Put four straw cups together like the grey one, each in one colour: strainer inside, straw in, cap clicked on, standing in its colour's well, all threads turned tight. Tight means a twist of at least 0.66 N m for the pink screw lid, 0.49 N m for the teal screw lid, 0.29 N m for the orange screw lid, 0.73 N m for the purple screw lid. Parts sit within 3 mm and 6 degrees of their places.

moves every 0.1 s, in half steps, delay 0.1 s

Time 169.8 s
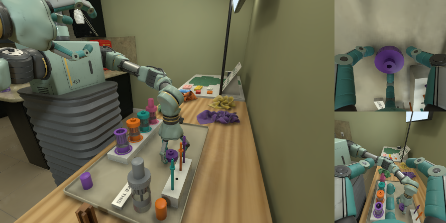C523 R447489353536500593586540467071t500456646i537522646m462522646e362521296 L499602379500600500600500500070t500543646i537478646m463479647e481538448

R475498444503500509500 L497498503t500496499i495503499m506503499
R476498451504500510500 Lt500491497i486508495m514508495
R483498464504500510500 Lt500482493i475514489m525514489
R489498483 Lt500477491i470516485m530516485
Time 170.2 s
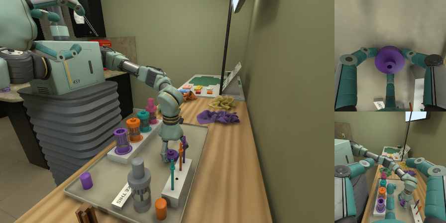C523 R443489344537500593584543467071t500456646i537522646m462522646e358519296 L499603379500600500600500500055t500535646i532482647m469483647e481538448

hold
hold
L498494504t500479492
L497476503
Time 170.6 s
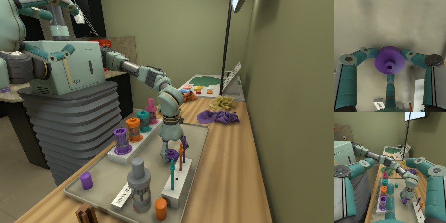C523 R442489342537500593583546468071t500456646i537522646m462522646e357519296 L499603379500600500600500500053t500533646i531483646m469483646e481538448

L497452503500498500500
L491424503503488500500
L482408504504472499500
L458400502509452497500
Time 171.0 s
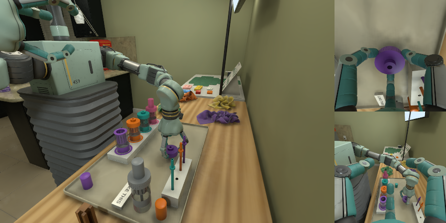C523 R442489342537500593583546468071t500456646i537522646m462522646e357519296 L498593379500600501600500505053t500533646i531483646m469483646e482532448

L432402501511436495500e501438477
L404410500514428495500
L388422501514424492500
L378434502514422492500e483456459
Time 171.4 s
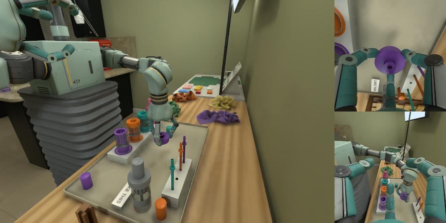C523 R442489342536500593583546468071t500456646i537522646m462522646e357519296 L485579379502600508591495541053t500533646i531483646m469483646e483523445

L375440502514420489500e477456456
L373446502513420488500e472452447
R500496503 L374450504515422486500e468452445
L381464505512428486500e467464448
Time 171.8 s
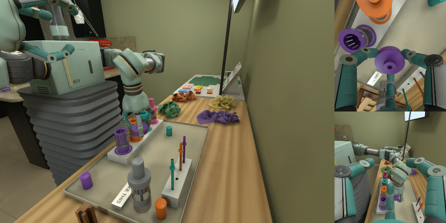C523 R442489342537500593583546468071t500456646i537522646m462522646e357519296 L465570379503599517563485576053t500533646i531483646m469483646e479516438

L395478509510438488500e469478452
L423496509507452490500e475494465
L450510511506464492500
L476514509
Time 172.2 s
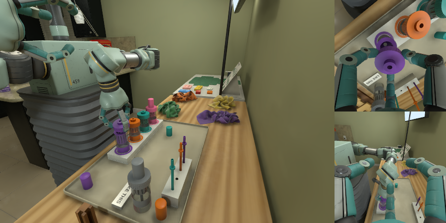C523 R442489341537500593583546468071t500456646i537522646m462522646e358519296 L450568380504597523536477590053t500533646i531483646m469483646e475513432

hold
L497502503500496500500
hold
hold
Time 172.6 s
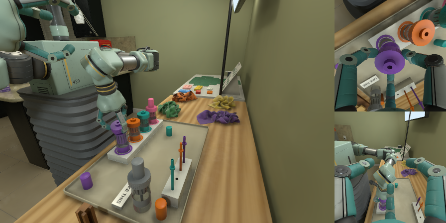C523 R442489341536500593583546468071t500456646i537522646m462522646e358519296 L449569381504597524532476592053t500533646i531483646m469483646e474515432

Li470514487m530514486
L497502506
L496512507
L496520507
L497520506
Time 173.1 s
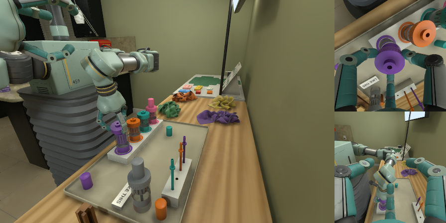C523 R442489341537500593583546468071t500456646i537522646m462522646e357519296 L449571381503597524532476592053t500533646i530483646m469483646e475516432

L498512507
L500504511
L501500516
L501498518
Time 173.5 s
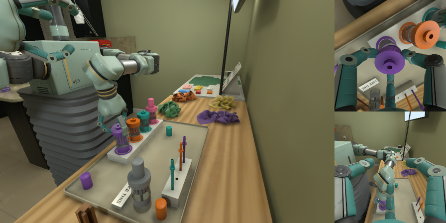C523 R442489341537500593583546468071t500456646i537522646m462522646e358519296 L449573382503597524532476592053t500533646i530483646m469483646e475518433

L501500518493500501500
L501502516480500502500
L501506516467500503500
L501506513460500505500
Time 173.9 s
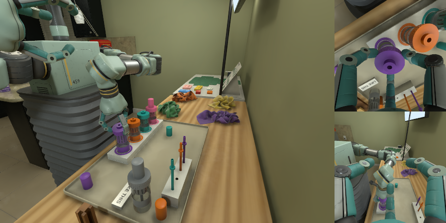C523 R442489341537500593583546468071t500456646i537522646m462522646e358519296 L449574384503598519532482593053t500533646i530483646m469483646e477519436

L500510511464500506500
L498512504
L499512499
L497508497
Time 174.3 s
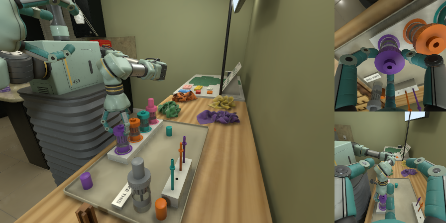C523 R442489342536500593583546468071t500456646i537522646m462522646e357519296 L449576384500600500532500595053t500533646i530482646m469483646e482528445

hold
hold
Lm531514485
hold
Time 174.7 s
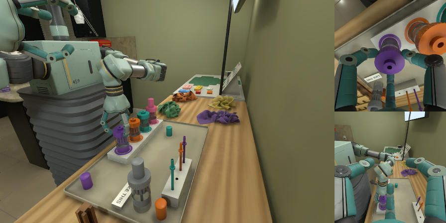C523 R442489341537500593583546468071t500456646i537522646m462522646e357519296 L449576384500600500532500595053t500533646i530483646m469483646e482529445

L500500503500508500500
L499502501500546500500
L499504501500590500500
L497504503500624500500
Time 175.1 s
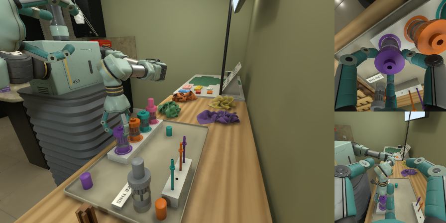C523 R442489341536500593583546468071t500456646i537522646m462522646e358519296 L449576384500600500543500590053t500533646i530482646m469483646e482528445

L498504504500640500500
L498504504500644500500
L498504504500646500500e504464502
L498504504500646500500
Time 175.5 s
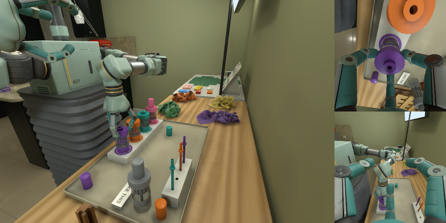C523 R442489341537500593583546468071t500456646i537522646m462522646e358519296 L449577384500600500593500536053t500533645i530482646m469483646e483521446

L498504504500646500500
L498504504501646499500
L500504506501646499500
L498504507501646499500i471516487m532513486
